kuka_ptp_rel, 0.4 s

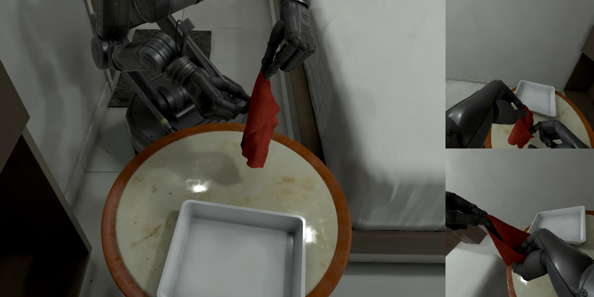R joints 5 12 12 128 34 -53 62, 511 -232 722, 55 73 -41, 78 -62 -8, 8, tips 15 30 124, 15 63 125, 6 43 74, -10 40 66, -21 39 59. L joints 86 -1 -66 82 48 -61 70, 557 -226 829, -15 -56 -81, -95 31 -4, 0, tips 16 -40 125, 16 -53 126, 6 -45 63, -10 -43 56, -22 -42 51. Torso joints 123. Camera 931 -711 1274, -48 47 -74, 69 72 0

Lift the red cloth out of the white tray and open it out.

R: PTP_REL {A1 0.33, A2 0.08, A3 0.12, A4 0.44, A5 -0.10, A6 -0.72, A7 0.38}
R: GRIP(0.3)
R: SET_thumb({thumb_x 0.0, thumb_y 6.0, thumb_z -0.2})
R: SET_index({index_x 0.5, index_y -5.5, index_z -0.2})
R: SET_middle({middle_x 0.2, middle_y 1.1, middle_z 0.0})
R: SET_ring({ring_x -1.0, ring_y 0.0, ring_z -0.1})
R: SET_little({little_x -0.3, little_y -0.5, little_z 1.2})
